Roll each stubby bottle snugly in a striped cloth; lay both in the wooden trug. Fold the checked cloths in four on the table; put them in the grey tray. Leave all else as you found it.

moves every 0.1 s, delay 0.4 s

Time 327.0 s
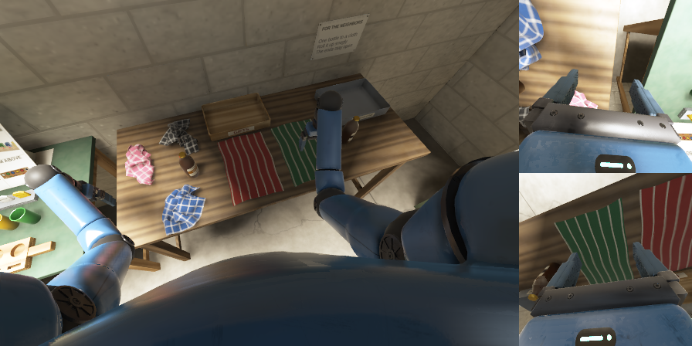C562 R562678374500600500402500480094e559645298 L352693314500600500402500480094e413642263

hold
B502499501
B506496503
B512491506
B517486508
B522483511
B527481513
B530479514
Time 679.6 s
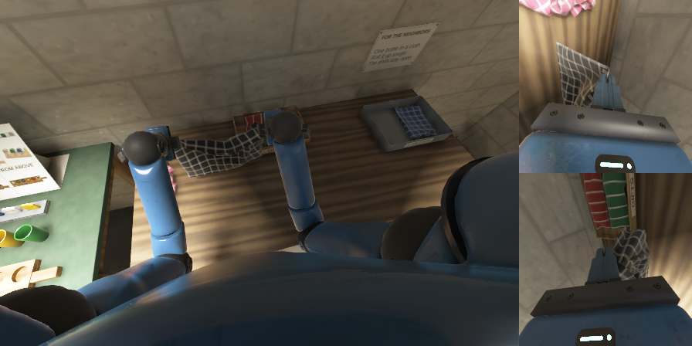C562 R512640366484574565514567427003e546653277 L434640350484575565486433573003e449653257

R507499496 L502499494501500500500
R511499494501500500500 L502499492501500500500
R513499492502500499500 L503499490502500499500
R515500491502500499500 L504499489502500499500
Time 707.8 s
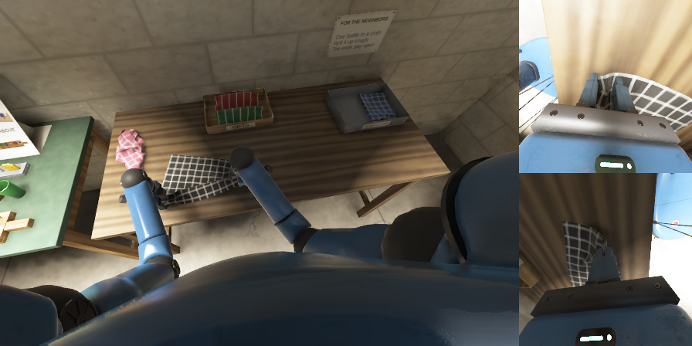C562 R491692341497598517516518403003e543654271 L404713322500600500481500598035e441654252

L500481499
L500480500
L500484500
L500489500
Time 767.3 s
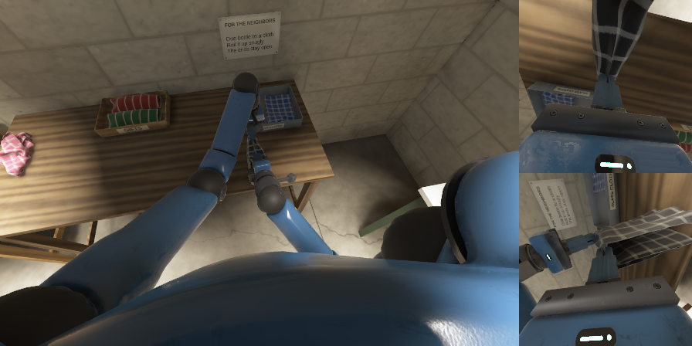C562 R504660349483544588512590458003e568655242 L498664376504600501402504480002e473622300

hold
hold
hold
hold
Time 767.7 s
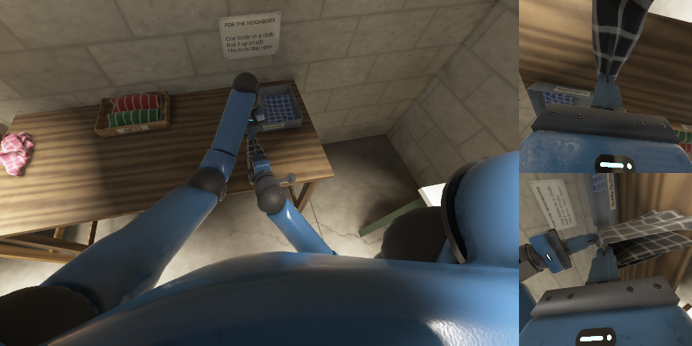C562 R504660349483544588512590458003e568655242 L498664376504600501402504480002e473622300

hold
hold
hold
hold
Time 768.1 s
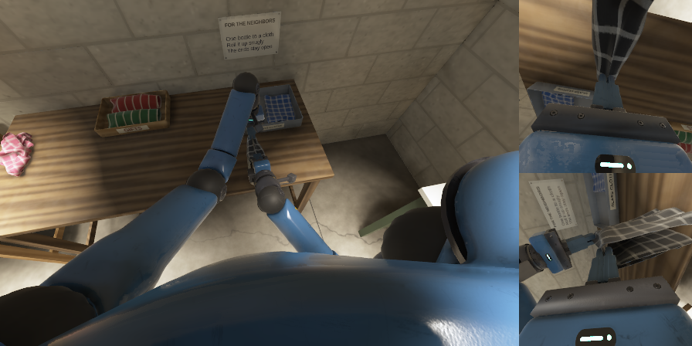C562 R504660349483544588512590458003e568655242 L498664376504600501402504480002e473622300

hold
hold
hold
hold
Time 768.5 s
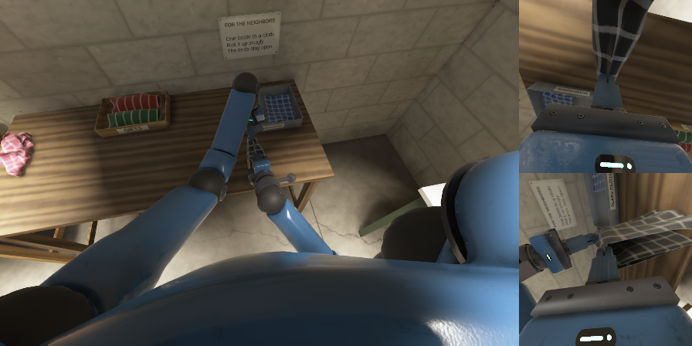C562 R504660349483544588512590458003e568655242 L498664376504600501402504480002e473622300

hold
hold
hold
hold
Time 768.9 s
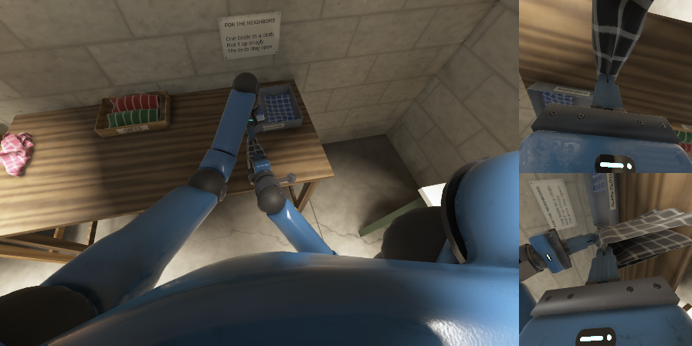C562 R504660349483544588512590458003e568655242 L498664376504600501402504480002e473622300

hold
hold
hold
hold
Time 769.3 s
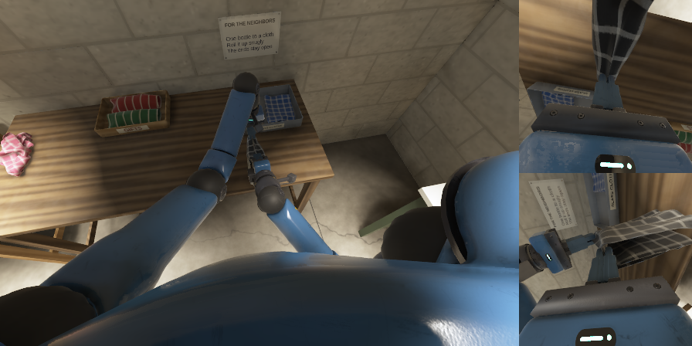C562 R504660349483544588512590458003e568655242 L498664376504600501402504480002e473622300

hold
R498500499500500499500 L498500499
R495501498500499498500 L495501499500500499500
R491502497501497497500 L491502498500500498500
R488502497501496496500 L487502497501500497500
R484503496501496495500 L484503497501500497500
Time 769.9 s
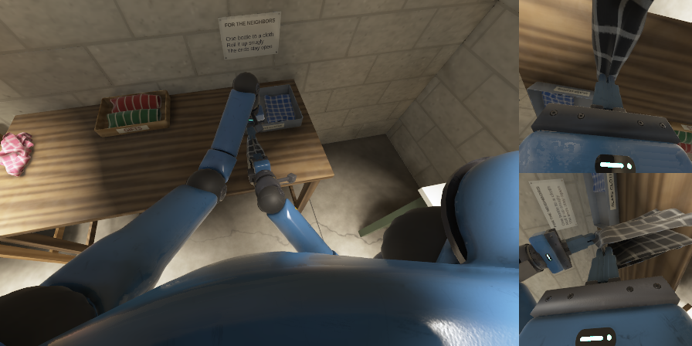C562 R504660349483544588512590458003e568655242 L498664376504600501402504480002e473622300

R482504495501496494500 L483503496501500497500
R482505495501495493500 L482505496501500496500
R483506496501495493500 L482506496501500495500
R484508496501495493500 L484507496501500495500
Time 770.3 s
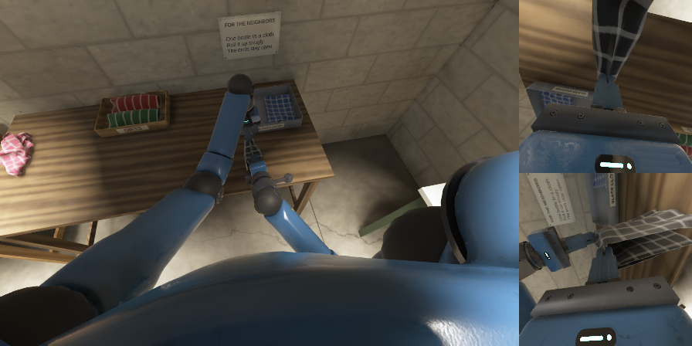C562 R500661348481544588518590459003e567655244 L495665375507600501402507480002e470625299

R485509495502494493500 L485509496501500495500
R484509495502494492500 L485509496501500495500
R485510496501495492500 L486509496501500495500
R487509496501495493500 L486509496501500495500
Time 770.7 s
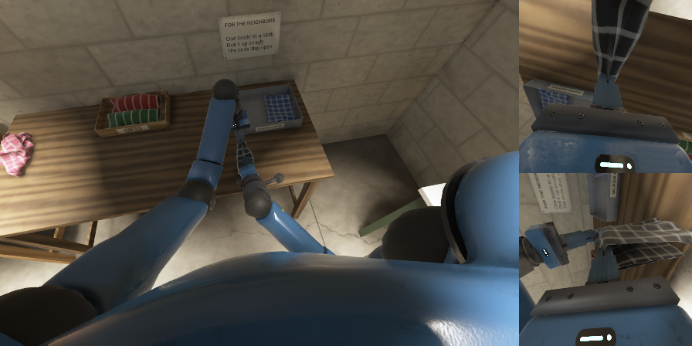C562 R492663347480544587530588463003e565656247 L487667373513599503403513480002e464630296

R489508496501496494500 L488508497501500496500
R491505497500497496500 L492505498501500497500
R495503498500498497500 L496503499
L499501499
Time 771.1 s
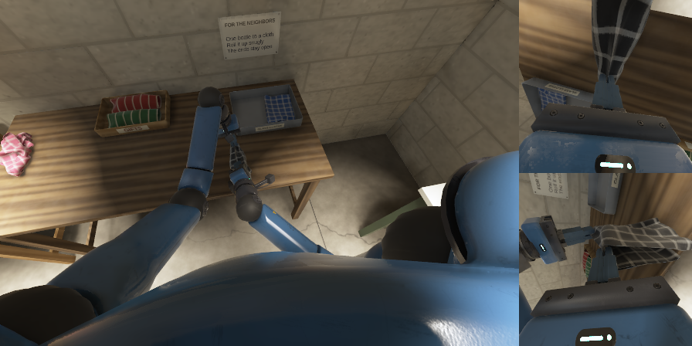C562 R485667345478544587543584468003e563656249 L480671371521598504404521481002e459634292

R500500500
hold
hold
hold
